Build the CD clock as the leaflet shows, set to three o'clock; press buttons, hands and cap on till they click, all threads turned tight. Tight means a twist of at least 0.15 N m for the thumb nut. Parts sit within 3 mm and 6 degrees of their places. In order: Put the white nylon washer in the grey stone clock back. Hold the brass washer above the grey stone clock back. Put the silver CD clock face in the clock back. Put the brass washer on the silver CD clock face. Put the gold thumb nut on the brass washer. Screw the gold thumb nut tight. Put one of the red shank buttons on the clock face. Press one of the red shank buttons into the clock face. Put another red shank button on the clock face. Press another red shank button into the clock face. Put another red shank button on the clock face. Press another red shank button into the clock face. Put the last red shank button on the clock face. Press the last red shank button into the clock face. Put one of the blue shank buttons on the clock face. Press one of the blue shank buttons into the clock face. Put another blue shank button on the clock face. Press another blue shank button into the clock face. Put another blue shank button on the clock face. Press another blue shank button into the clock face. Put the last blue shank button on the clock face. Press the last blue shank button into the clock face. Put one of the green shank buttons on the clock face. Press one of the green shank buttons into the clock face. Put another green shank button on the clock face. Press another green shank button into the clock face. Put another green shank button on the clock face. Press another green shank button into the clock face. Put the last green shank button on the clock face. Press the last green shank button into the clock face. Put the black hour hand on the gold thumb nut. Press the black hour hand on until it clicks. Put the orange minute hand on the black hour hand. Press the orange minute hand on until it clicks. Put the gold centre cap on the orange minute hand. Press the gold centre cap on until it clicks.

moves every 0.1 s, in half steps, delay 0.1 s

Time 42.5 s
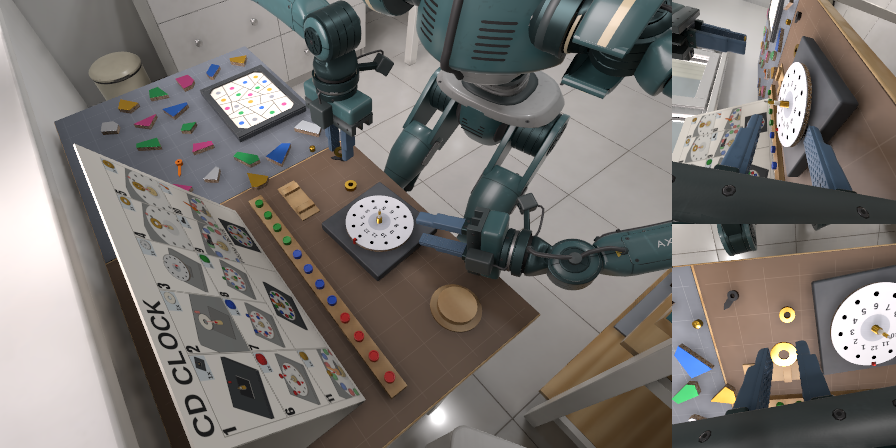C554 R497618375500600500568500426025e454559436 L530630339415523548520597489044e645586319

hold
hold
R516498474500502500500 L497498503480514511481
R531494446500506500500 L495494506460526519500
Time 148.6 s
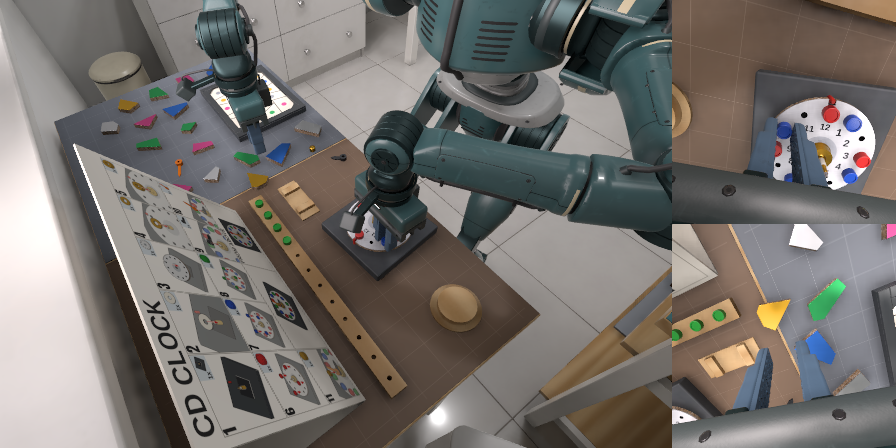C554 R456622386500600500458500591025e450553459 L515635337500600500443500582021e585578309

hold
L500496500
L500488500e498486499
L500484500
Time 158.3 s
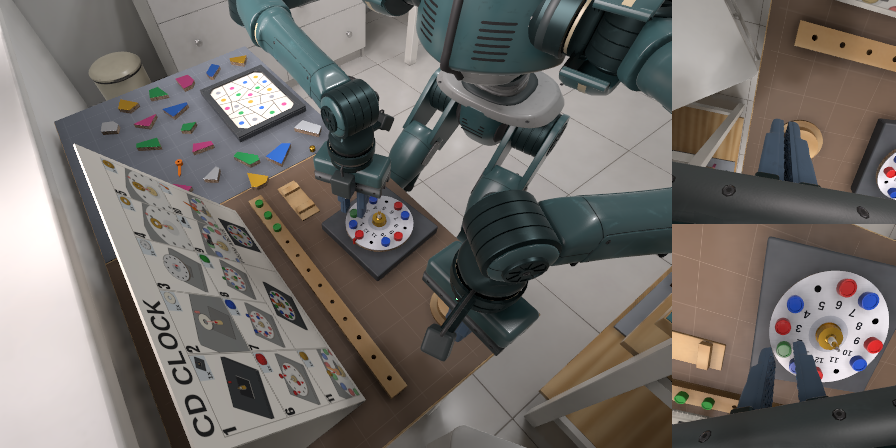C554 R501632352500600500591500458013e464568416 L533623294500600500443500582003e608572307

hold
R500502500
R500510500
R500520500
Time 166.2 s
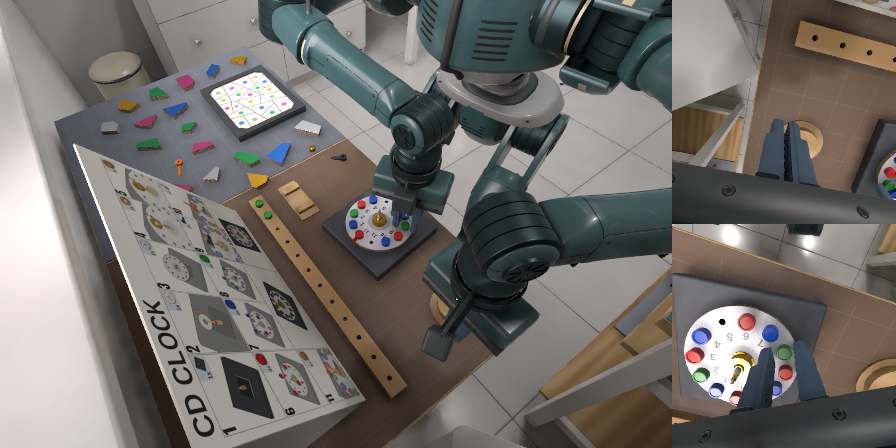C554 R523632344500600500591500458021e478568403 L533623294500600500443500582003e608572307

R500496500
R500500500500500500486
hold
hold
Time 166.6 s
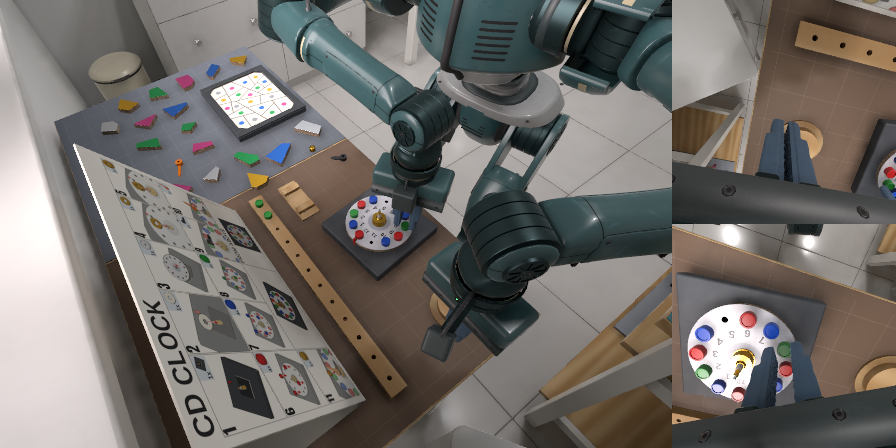C554 R523632344500600500591500458011e478568403 L533623294500600500443500582003e608572307

hold
hold
R500510500
R500520500
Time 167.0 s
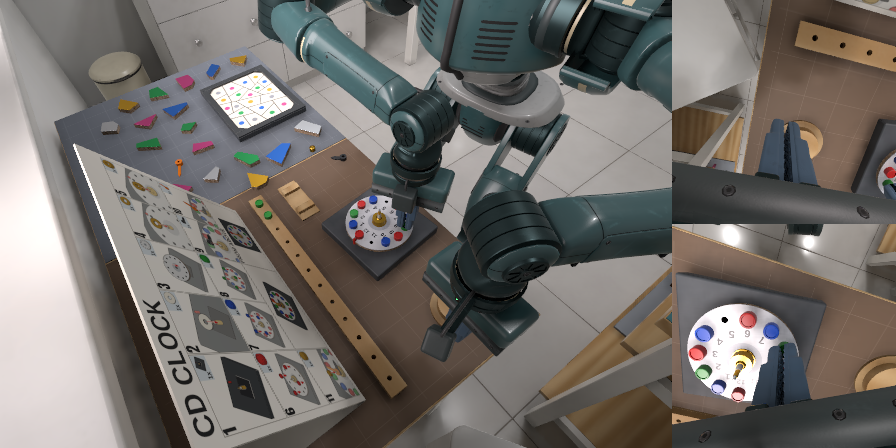C554 R523633344500600500591500458003e478568403 L533623294500600500443500582003e608572307

R502526501
R502536501
R502536501
R501536503503500499500
hold
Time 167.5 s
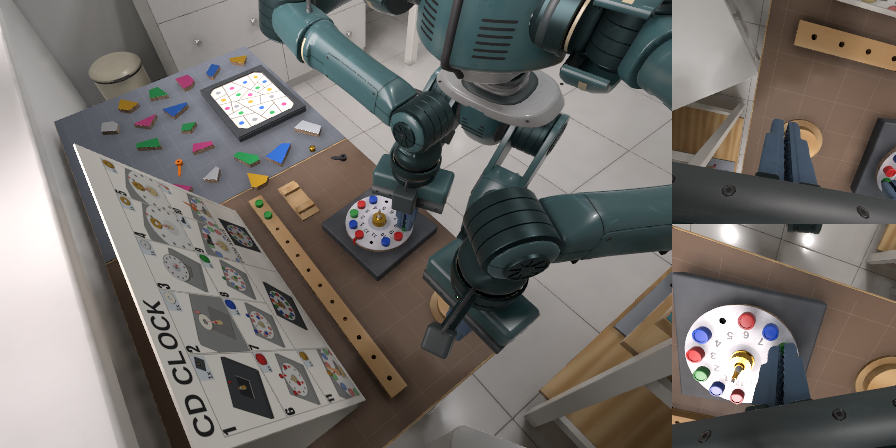C554 R523633344500600499590500457003e478568403 L533622294499600500443500582003e608572307

hold
R500494500
R496454500503502499522
R474432504500506500500
R446440513500512500500
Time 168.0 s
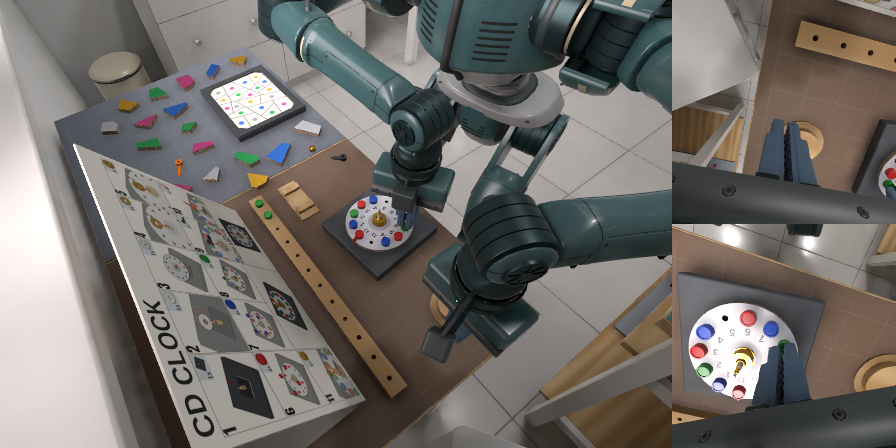C554 R522627344500600500590500456009e477565404 L533623293500600500443500582003e608572307

R413466518500518500500
R392486521500522500500
R384498524500524500500
R382500523502524501500
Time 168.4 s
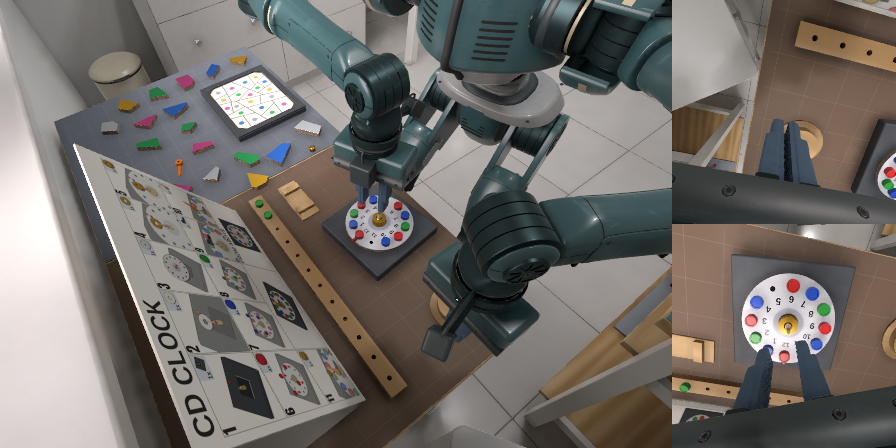C554 R503620348500600500583500444025e466563415 L533622294499600500443500582003e608572307

R382502523502526501500
R382502523500526500500
R385504522500524500500
R392512521499524502500e476502539
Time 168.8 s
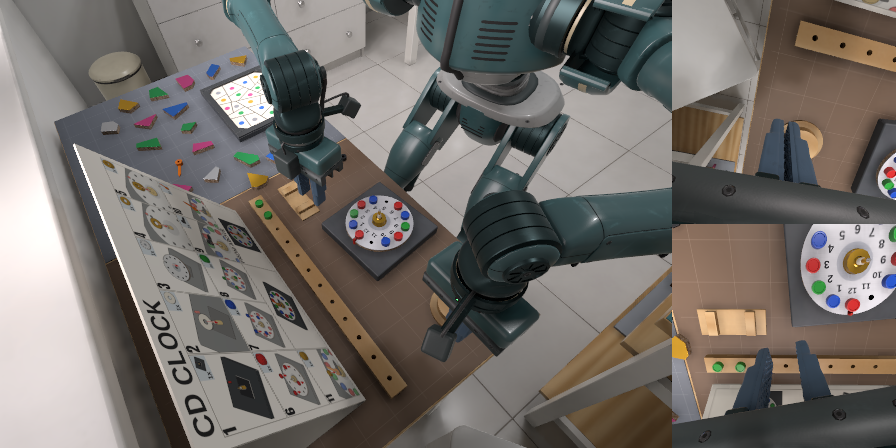C554 R477621353501600500571500430025e457564427 L533623294499600500443500582003e608572307

R416532517501520503500
R440550512500518500500
R468560508500514500500
R488554503499510502500
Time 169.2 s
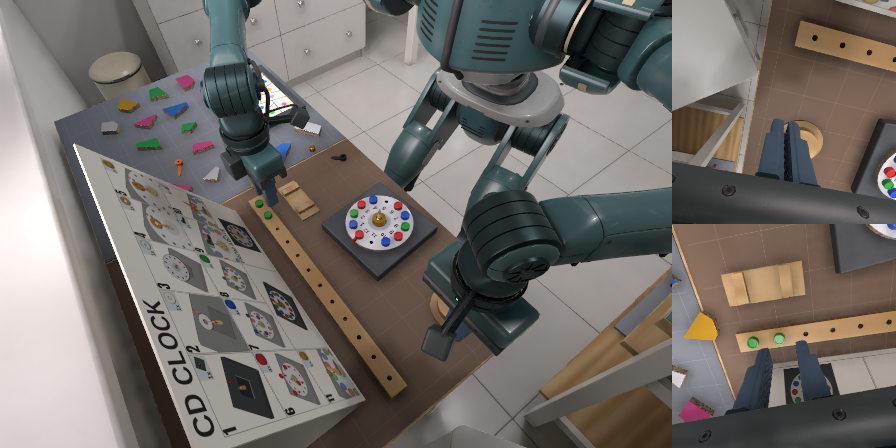C554 R461628357501600500560500420025e454568431 L533623294500600500443500582003e608572307

R497532501
R500510500500502500500
hold
hold
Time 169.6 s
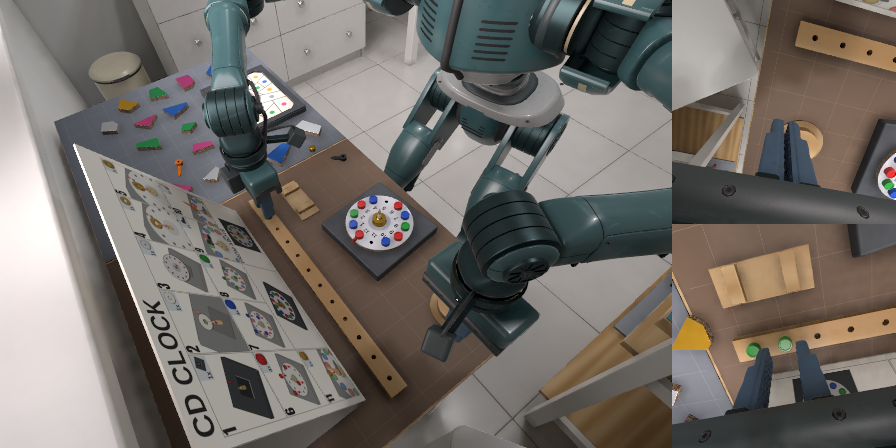C554 R460634357500600500557500418025e454570431 L533623294500600500443500582003e608572307

hold
hold
R500512500
R501522498
R501524498
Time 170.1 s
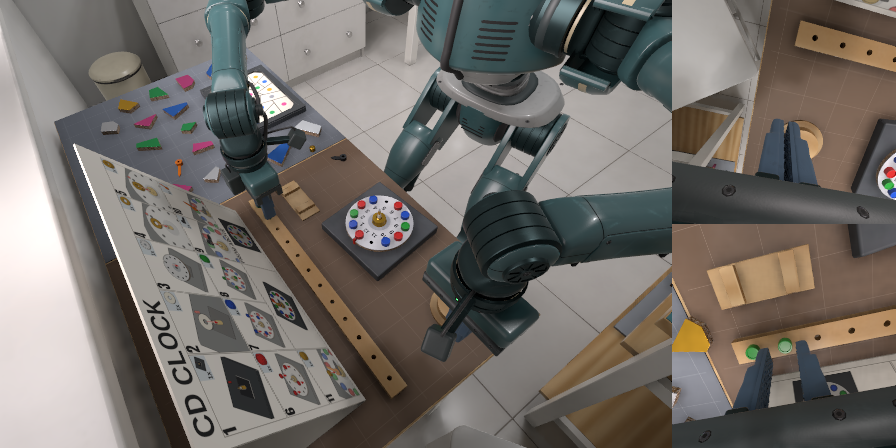C554 R460636357500600500557500418025e454571430 L533623294500600500443500582003e608572307

R501520498
hold
R500504500
hold
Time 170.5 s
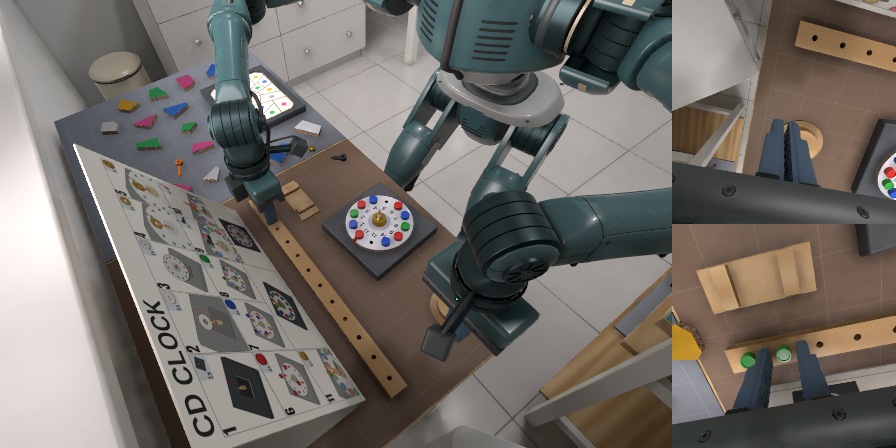C554 R460639356500600500557500418025e454573430 L533623294500600500443500582003e608572307

R500500500500500500475
hold
hold
hold
hold
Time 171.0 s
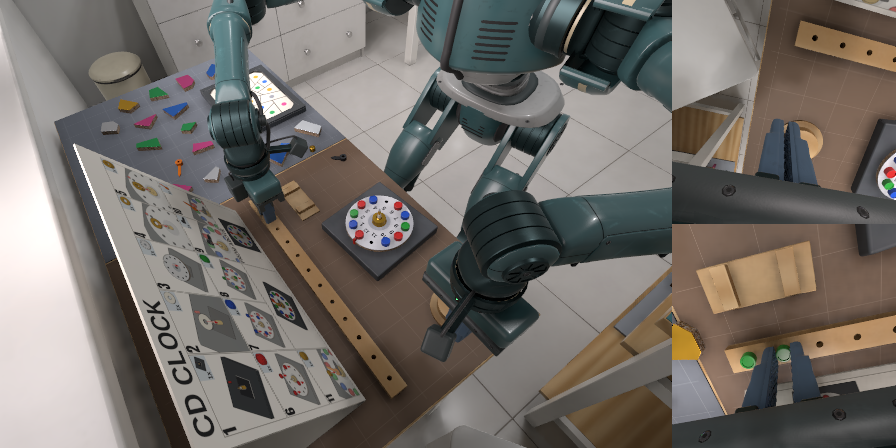C554 R460639356500600500557500418014e454573430 L533623294500600500443500582003e608572307

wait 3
R500484500
R503464499500502500500
R517446501499512502500
R539442502499524502500
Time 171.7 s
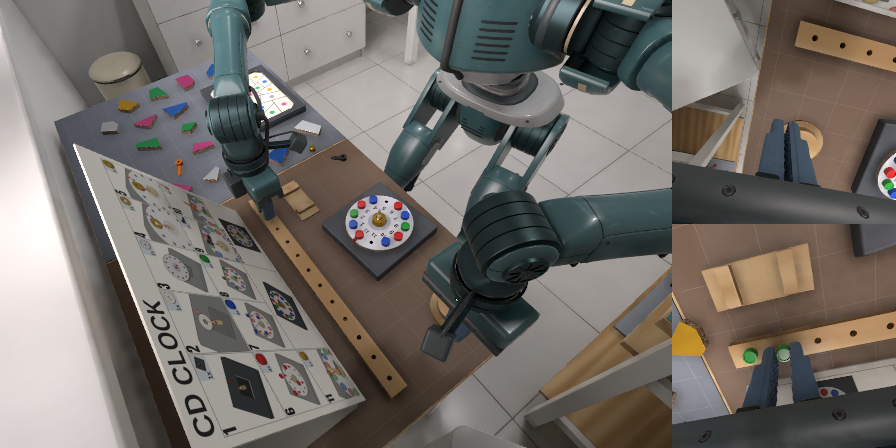C554 R461634356500600500556500417014e454569431 L533623294500600500443500582003e608572307

R573460504500536500500
R601484504501546498500
R614498505500550500500e518480475
R618500505500552500500
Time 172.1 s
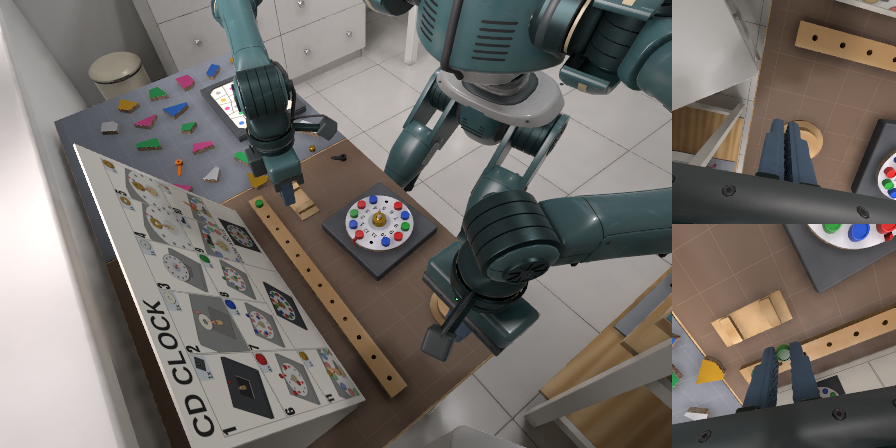C554 R478627357500600500530500405014e457564427 L533623294500600500443500582003e608572307

R614500505501550498500
R609500506499548497500
R599500505498544499500
R586500504500538500500
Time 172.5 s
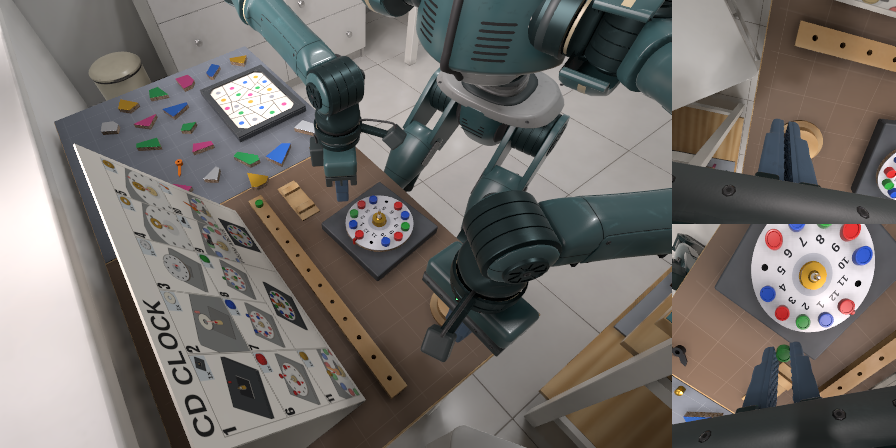C554 R502627358500600500494500400014e463562419 L533623294500600500443500582003e608572307

R569504503500530500500
R554506502498522499500
R530504502498514499500
R509502500501504498500
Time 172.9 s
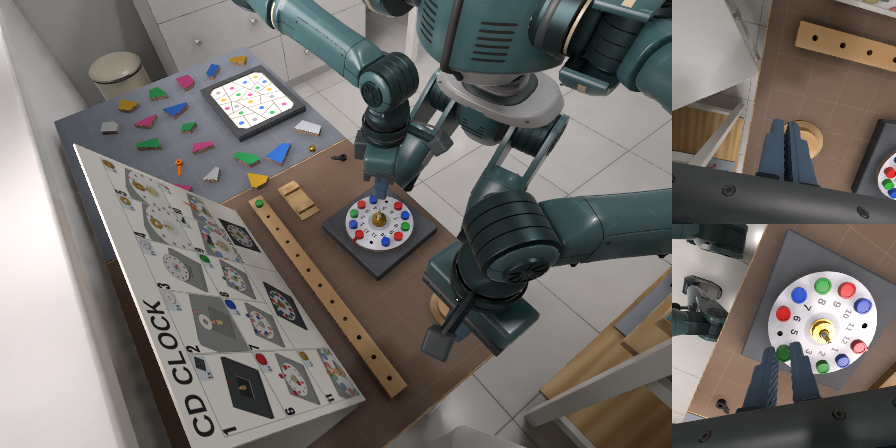C554 R516628359500600500475500403014e467561414 L533623294500600500443500582003e608572307

hold
hold
R500508500
R500516500
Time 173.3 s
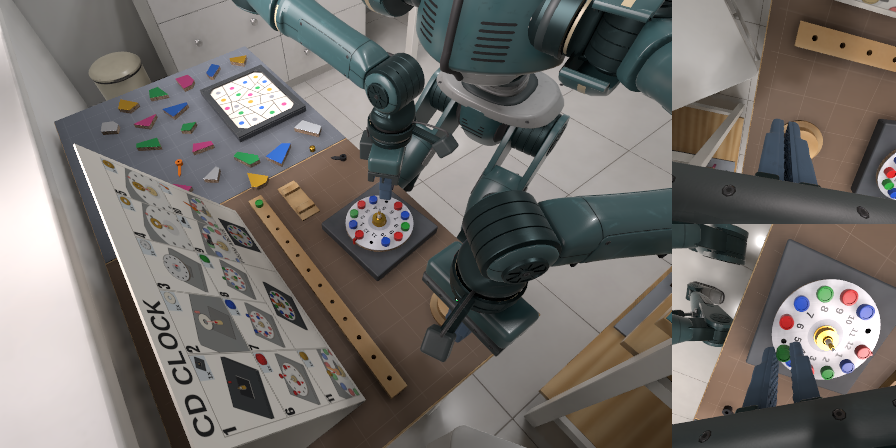C554 R516628359500600500474500403014e467561414 L533623294500600500443500582003e608572307

R502520501
R500518500
R500518500
R500516500
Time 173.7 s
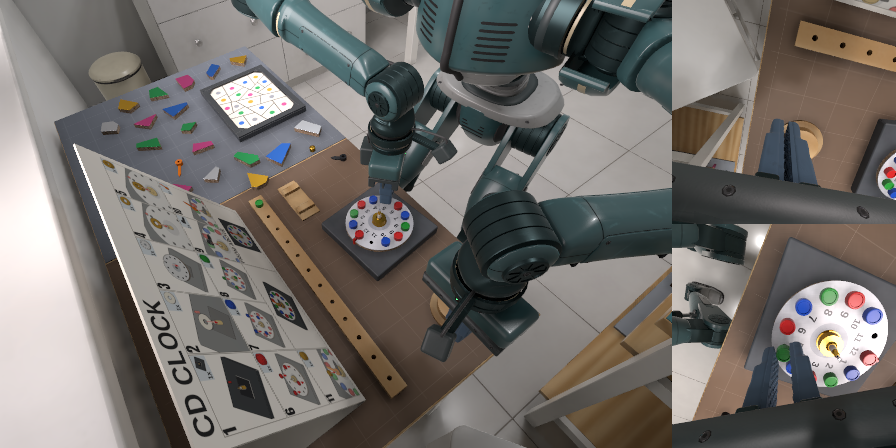C554 R516632359500600500474500403014e467564413 L533623294500600500443500582003e608572307

R500510500
hold
hold
R500502500500502500510
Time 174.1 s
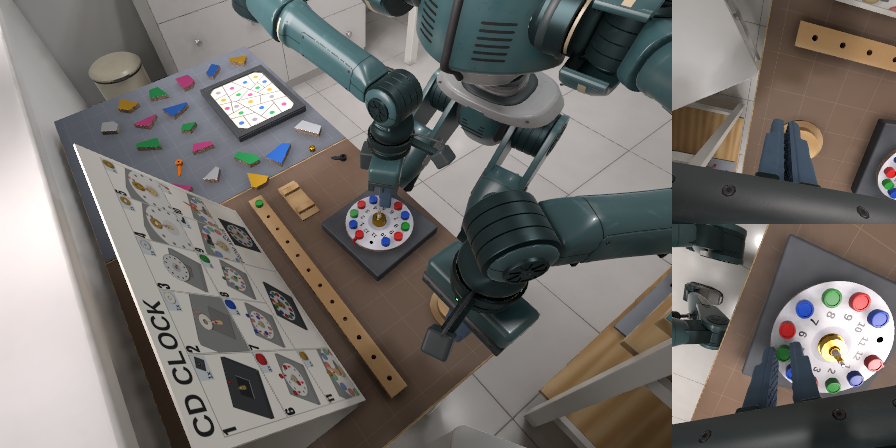C554 R516634359500600500474500403014e467564413 L533623294500600500443500582003e608572307

R500502500499502502507
hold
hold
R500494500
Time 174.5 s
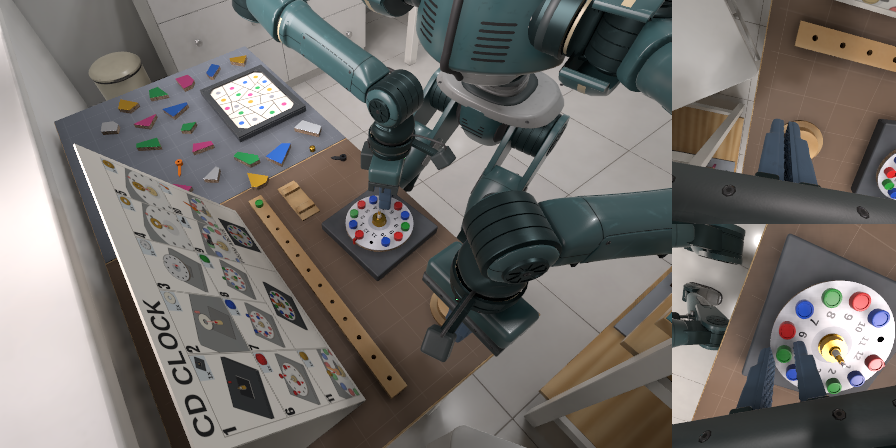C554 R516634359500600500473500404021e468564413 L533623294500600500443500582003e608572307

R500486500
R500486500
R500492500
hold
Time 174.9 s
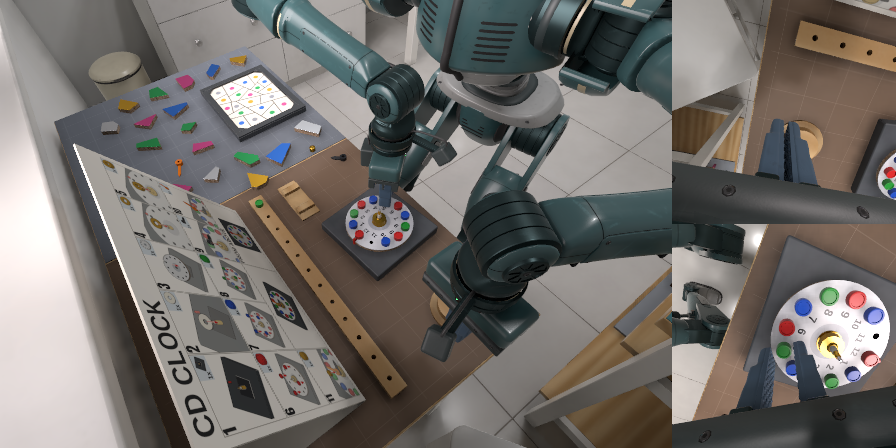C554 R516632359499600500473500404021e467563413 L533623294500600500443500582003e608572307

hold
R500500500500500500486
hold
hold
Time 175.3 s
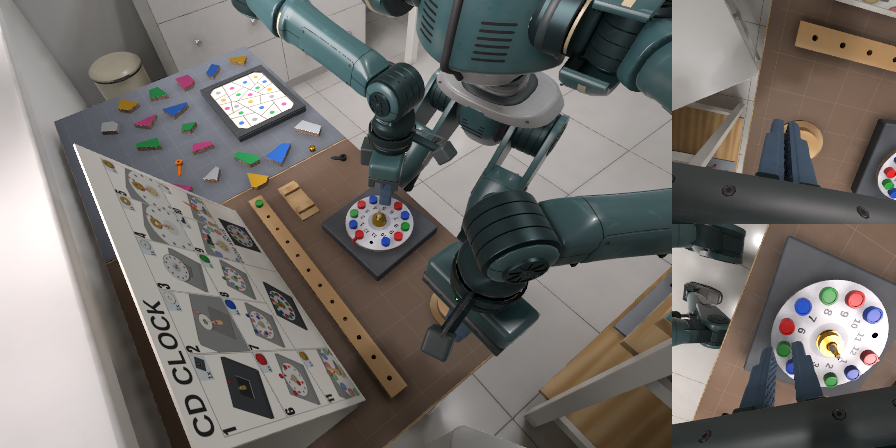C554 R516632359499600500473500404008e467563413 L533623294500600500443500582003e608572307

hold
R500502500
R500512500
R500522500
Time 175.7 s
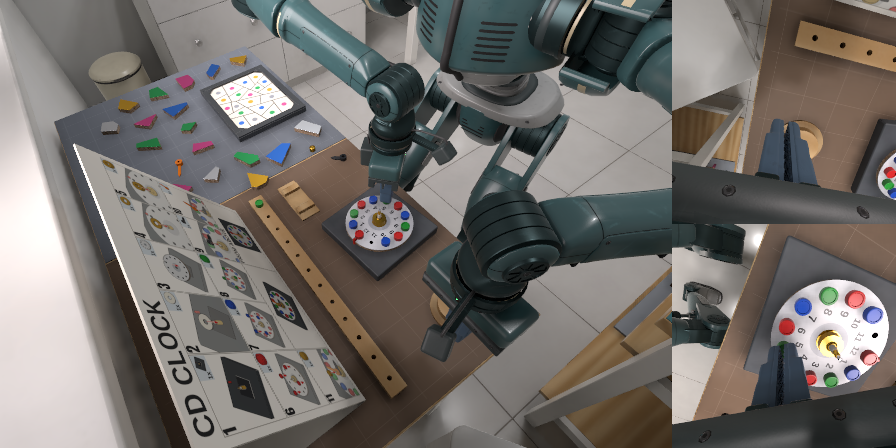C554 R516633359499600500473500404003e467563413 L533623294500600500443500582003e608572307

R502528501
R502536501
R502536501
hold
hold
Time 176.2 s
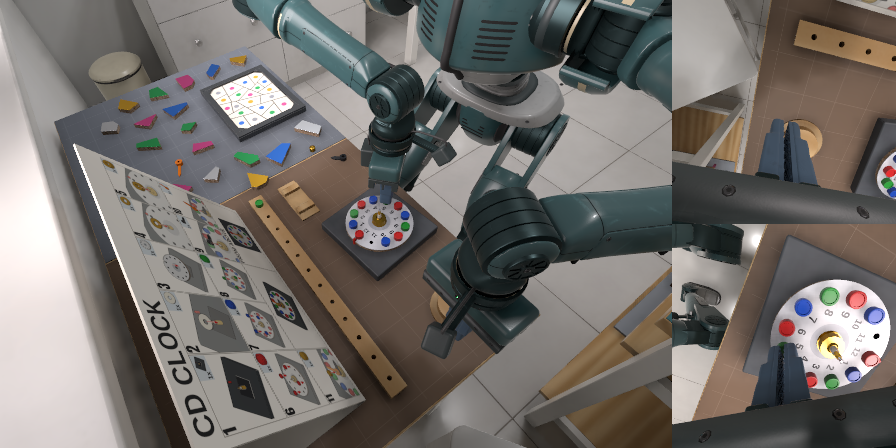C554 R516633359499600499473499404003e467564413 L533622294499600500443500582003e608572307

hold
R500508500e500496500
R496482500501498498522
R463470503500494500500
R429470507500490500500
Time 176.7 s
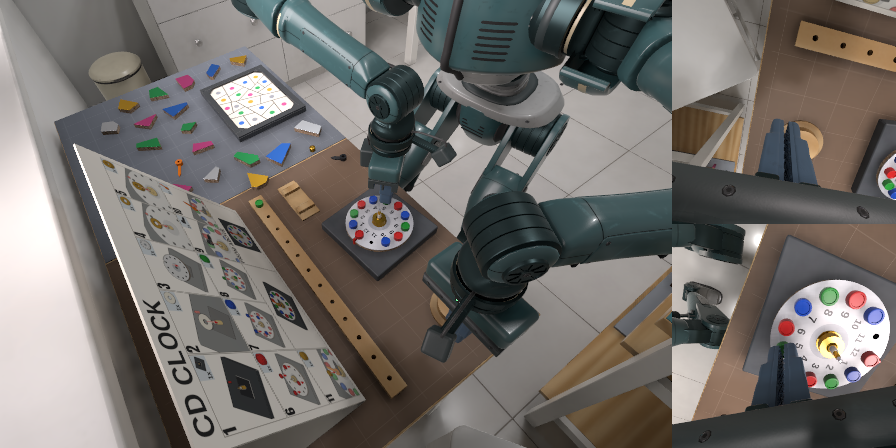C554 R515631359500600500474500403008e466561415 L533623293500600500443500582003e608572307

R397484509500486500500
R382494508500482500500
R375500509500480500500
R377502510502480501500
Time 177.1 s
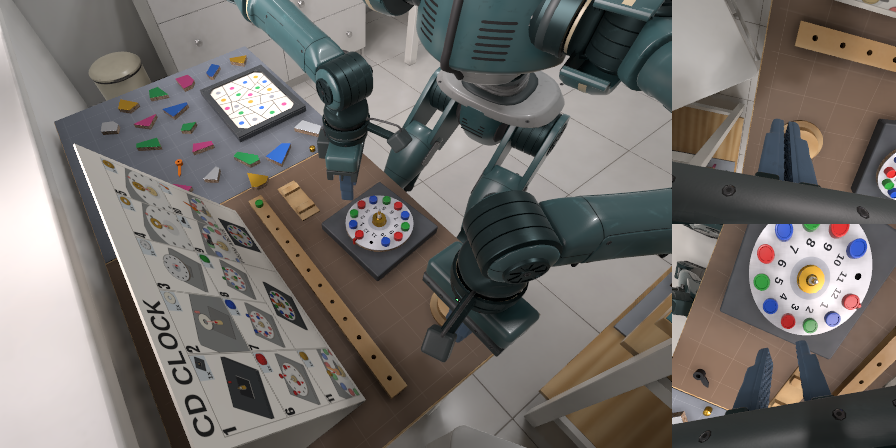C554 R493628361500600499485499401025e457563428 L533622294499600500443500582003e608572307

R377502510502480501500
R381502510500480500500
R395504510500482500500
R411512508499484502500
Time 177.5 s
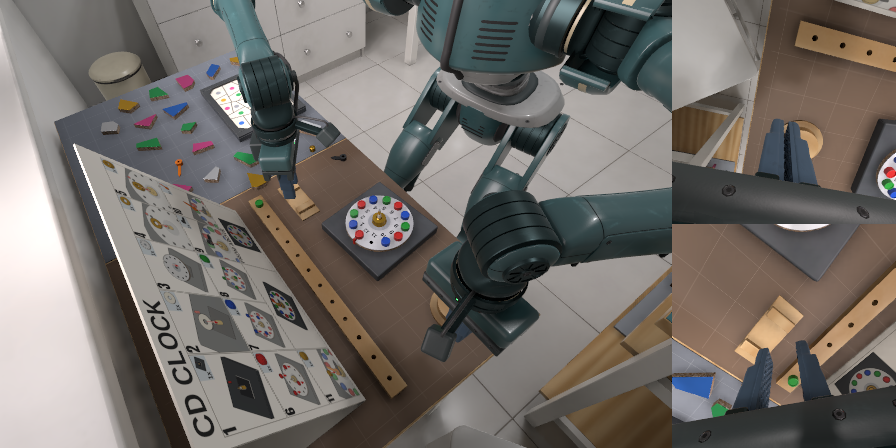C554 R467628363500600500500500400025e452565437 L533623294499600500443500582003e608572307

R438528505499488502500
R463538503502492501500
R482526501502496501500
hold
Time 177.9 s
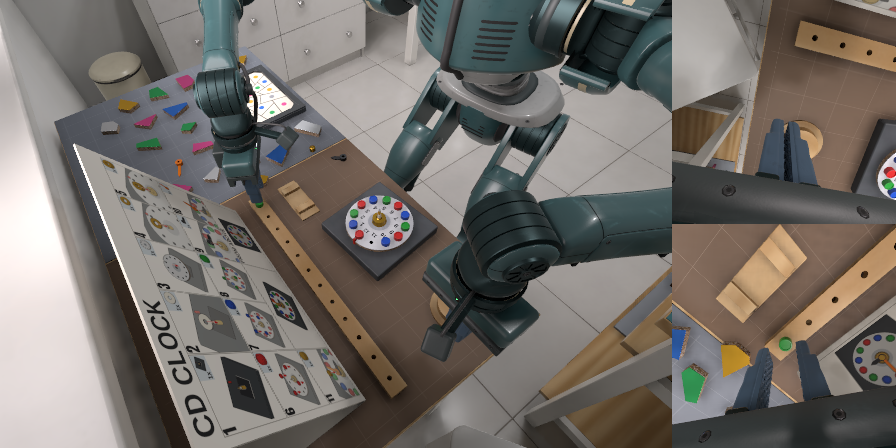C554 R455634364500600500508500400025e451569438 L533623294500600500443500582003e608572307

hold
hold
hold
R503512499
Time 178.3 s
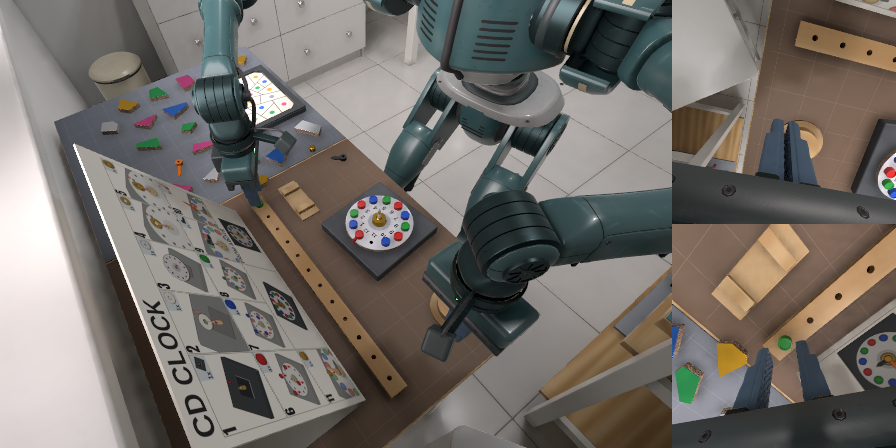C554 R455634364500600500508500400025e451569438 L533623294500600500443500582003e608572307

R503522497
R503526499
R501520498
R501512498
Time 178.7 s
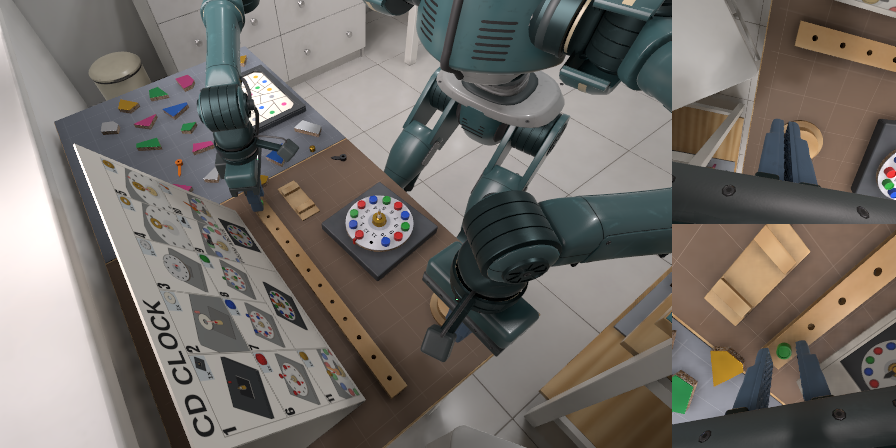C554 R455639364500600500508500400025e451571437 L533623294500600500443500582003e608572307

hold
hold
R500500500498498499475
hold
